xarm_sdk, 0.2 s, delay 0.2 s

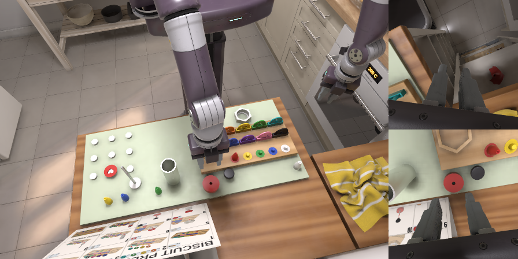R 558 -111 165, 6 1 -100, 0 100 1, 38. L 389 343 117, -12 0 -99, 57 82 -7, 22. Base. Camera 824 -169 776, -53 5 -85, 19 98 -6
right.set_servo_cartesian([558.1, -111.0, 165.2, 179.6, 3.4, 179.9])
right.set_gripper_position(347)
left.set_servo_cartesian([388.9, 343.3, 116.6, -176.2, -5.7, 145.0])
left.set_gripper_position(198)
base.move(0.0, 0.0, 0.0)

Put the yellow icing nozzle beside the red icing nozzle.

right.set_servo_cartesian([590.3, -235.2, 156.5, 179.9, 5.6, 179.9])
left.set_servo_cartesian([389.0, 343.0, 116.6, -176.3, -5.7, 145.0])
base.move(-0.1, 0.0, 0.0)
